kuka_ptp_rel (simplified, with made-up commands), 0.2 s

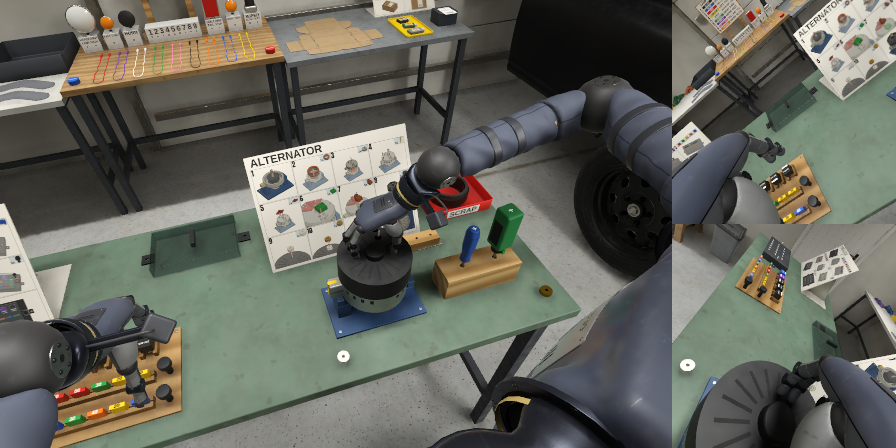R joints 83 39 -99 112 64 -45 26, 489 -34 195, 2 1 -100, 56 83 2, 61, tips 15 6 124, 24 82 126, 6 82 125, -10 40 63, -22 39 58. L joints 73 92 -66 116 91 -59 5, 459 400 322, 0 0 -100, -94 34 0, 96, tips 15 12 123, 24 -106 124, 6 -106 125, -10 -40 66, -22 -39 59. Torso joints 839. Base. Camera 101 313 804, 58 -39 -71, -59 -81 -4

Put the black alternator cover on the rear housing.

R: PTP_REL {A1 1.49, A2 0.40, A3 0.86, A4 0.85, A5 1.93, A6 -1.25, A7 -0.39}
R: GRIP(53.0)
R: SET_thumb({thumb_x 0.1, thumb_y 9.5, thumb_z -0.1})
R: SET_index({index_x -1.0, index_y -3.2, index_z -1.0})
R: SET_middle({middle_x 0.0, middle_y -3.8, middle_z -0.2})
R: SET_ring({ring_x 0.0, ring_y 0.0, ring_z 2.9})
R: SET_little({little_x 0.7, little_y -0.1, little_z -0.3})
L: PTP_REL {A1 0.00, A2 0.14, A3 0.00, A4 0.12, A5 0.04, A6 0.05, A7 0.00}
